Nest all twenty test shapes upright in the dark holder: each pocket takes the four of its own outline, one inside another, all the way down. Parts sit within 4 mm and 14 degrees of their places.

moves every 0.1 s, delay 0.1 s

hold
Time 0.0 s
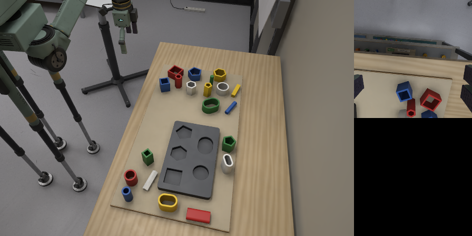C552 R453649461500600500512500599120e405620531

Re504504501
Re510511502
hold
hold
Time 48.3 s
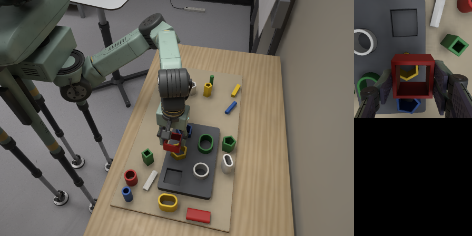C552 R497668359499600501403499525051e482628446

R501524467499498499500
R501533482
R501530494
R500523499
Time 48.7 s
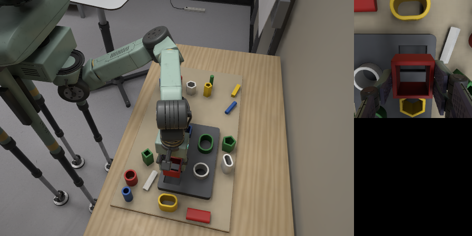C552 R497678344500600501402500521051e486631432

R501512501
R500504501
hold
hold
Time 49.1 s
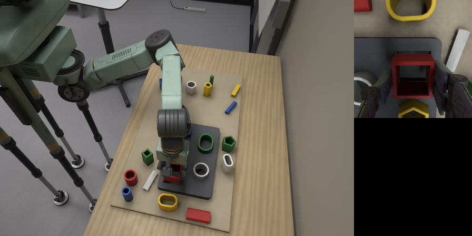C552 R497684344500600500402500521051e487634433

hold
R500502500
R500504500
R500506500501500500500
R500506500
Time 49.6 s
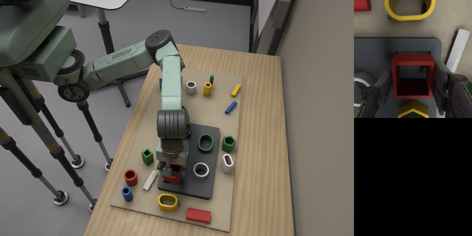C552 R497686344500600500402500522051e487635433

R500505500
R500505500
R500505500
R500505500
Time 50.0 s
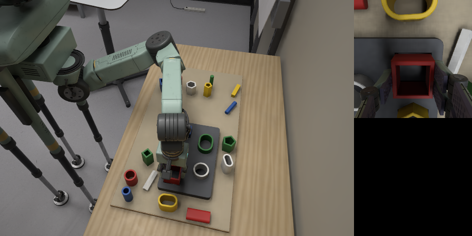C552 R497688344500600501402500521051e488635433

R500506500
R500506500
R500505500
hold
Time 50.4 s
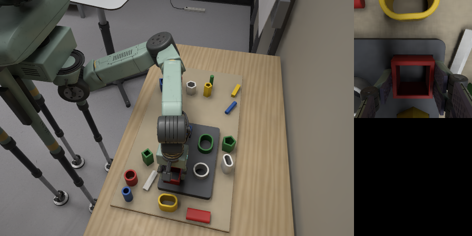C552 R496690344500600501402500521051e488637433

hold
hold
hold
R500500501500500500513
hold
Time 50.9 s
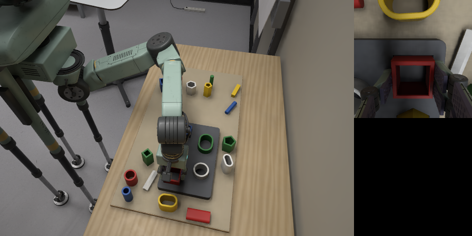C552 R496691344500600501402500521051e488637433

R500500500
hold
hold
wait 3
R500493500
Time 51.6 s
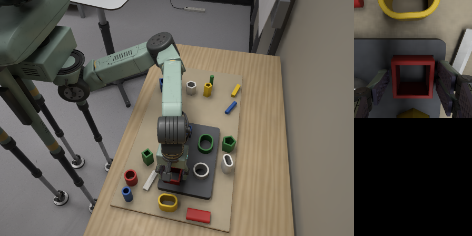C552 R496691344500600501402500521064e488637433

R499485500
R494479499
R486478499
R474482498
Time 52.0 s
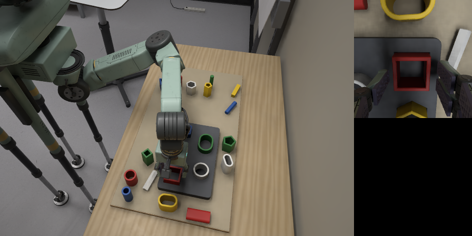C552 R495685344500600500402500521064e487634433

R462488497
R455493496500499501500e502504495
R454496497e504508493
R458500497e501501492
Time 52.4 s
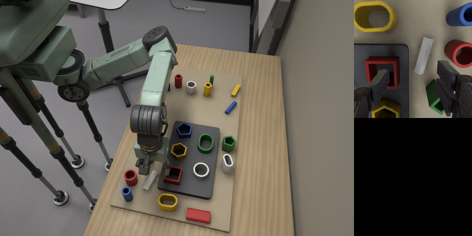C552 R478679343500600500402500521064e486632431

R461502497
R471505497
R484506498
R493505499
